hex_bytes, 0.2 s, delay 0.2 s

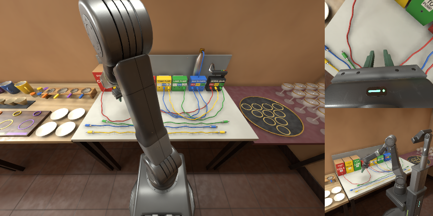R -275 492 568, -30 91 30, 70 0 71, 27. Base. Head 0 46. Camera 600, 0 72 70, 100 0 0

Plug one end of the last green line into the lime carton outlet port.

7C55F28698C97F2659C22800800800800800
